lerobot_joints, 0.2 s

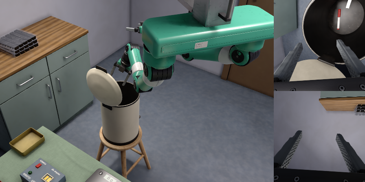R joints -23 60 44 -9 -33 10, 693 72 1100, 90 29 -32, -30 95 1, 80. L joints -4 35 79 160 102 -41, 478 243 886, 20 32 -93, -59 -72 -38, 80. Torso joints 282. Base. Camera -887 601 1945, 73 -26 -63, -32 -95 2
{"right_j1.pos": -23.1, "right_j2.pos": 59.6, "right_j3.pos": 44.4, "right_j4.pos": -9.4, "right_j5.pos": -33.2, "right_j6.pos": 10.2, "right_grip.pos": 100, "left_j1.pos": -4.4, "left_j2.pos": 34.8, "left_j3.pos": 78.9, "left_j4.pos": 160.2, "left_j5.pos": 102.0, "left_j6.pos": -40.6, "left_grip.pos": 100, "t1.pos": 281.5, "forward.pos": 0.0, "left.pos": 0.0, "turn_left.pos": 0.0}

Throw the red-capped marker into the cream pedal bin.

{"right_j1.pos": -23.1, "right_j2.pos": 59.7, "right_j3.pos": 44.3, "right_j4.pos": -9.4, "right_j5.pos": -33.2, "right_j6.pos": 10.2, "right_grip.pos": 100, "left_j1.pos": -4.6, "left_j2.pos": 35.5, "left_j3.pos": 79.1, "left_j4.pos": 159.7, "left_j5.pos": 103.1, "left_j6.pos": -40.5, "left_grip.pos": 100, "t1.pos": 281.5, "forward.pos": 0.0, "left.pos": -0.1, "turn_left.pos": 0.0}
